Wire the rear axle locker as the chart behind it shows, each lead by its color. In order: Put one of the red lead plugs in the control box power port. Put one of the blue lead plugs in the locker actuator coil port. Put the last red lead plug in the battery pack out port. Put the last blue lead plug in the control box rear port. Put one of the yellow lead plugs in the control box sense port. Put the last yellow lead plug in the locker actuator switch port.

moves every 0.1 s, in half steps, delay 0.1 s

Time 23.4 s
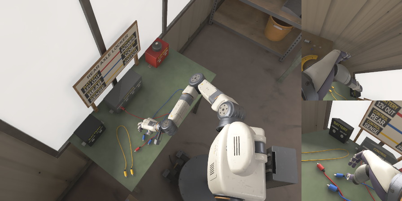C566 R478862357477597494412482544026t515526624i524567626m506567625r490540566l478539559e559820418 L465724244431529566555461574096t515512623i521394624m504394625r487393622l472396602e522755171

R505522483501466482500
R498528490501470482500e490478512
R495528497502476484500
R492524499500482488500
R494516499499488494500
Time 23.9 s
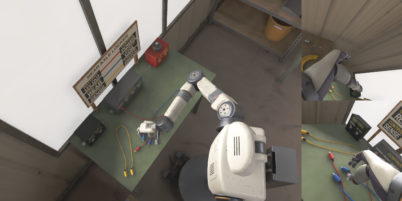C566 R478868355494599491402496521026t515526624i524567626m506567625r490540566l478539559e557816420 L464725244431529566555461574096t515512623i521394624m504394625r487393622l472396602e522755171

hold
hold
hold
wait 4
R493514505500500498500
R487526510
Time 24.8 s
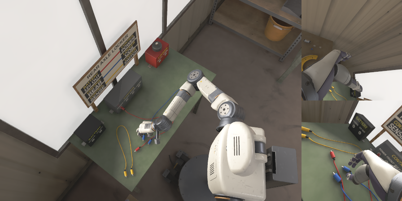C566 R478869355495599491402497519026t515526624i524567626m506567625r490540566l478539559e556816420 L465724244431529566555461574096t515512623i521394624m504394625r487393622l472396602e522755171

R489530508
R494528503t500504500i500495500m500495500
R498524502
R500516500t500504500i500494500m500495500
R500508500t500504500i500494500m500495500
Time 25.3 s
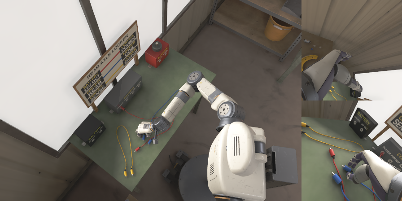C566 R476876356496599491402498519018t515530624i524563626m506563625r490540566l478539559e557818419 L465724244431529566555461574096t515512623i521394624m504394625r487393622l472396602e522755171

Ri500494500
Rt500504500i500494500m500496500
Rt500499500i500499499m500496500
Rm500496500
Rt500499500m500496500
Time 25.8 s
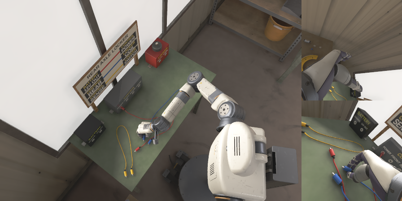C566 R476876356496599491402497519011t515531624i524558626m506557625r490540566l478539559e557818419 L465724244431529566555461574096t515512623i521394624m504394625r487393622l472396602e522755171

Rm500496500
Rt500502500m500501500
R504508499t501509498i499497499m500498499r500500499
Rt502516495i499494498m500495497r500500497l501500497
Rt502519493i498492497m500492496
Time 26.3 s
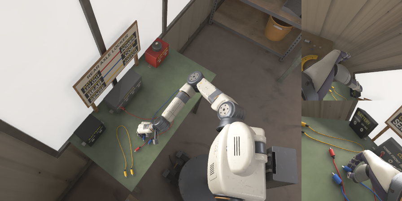C566 R476876356496599491402497519010t515532624i524558625m506555625r490540565l478539559e557818419 L465724244431529566555461574096t515512623i521394624m504394625r487393622l472396602e522755171

R500496500t502517494i498491497r500500497
R502476500t502517494r500500497l501501498
R505450509502504502500l501501498
R514432526503510508500r500500497l500500498
R523436547506518515500t502518494l500500498e531466532
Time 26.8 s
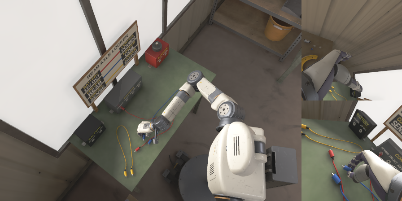C566 R477869357495600492402497521008t515534624i523558625m507555624r490540561l479540555e558815421 L464725244431529566555461574096t515512623i521394624m504394625r487393622l472396602e522755171

R532458562507524521500r500501497l500500498
R537478569508528523500
R540486573508530523500m499492497l500501498
R540486575510530523500r500501499
R540486577509530521500
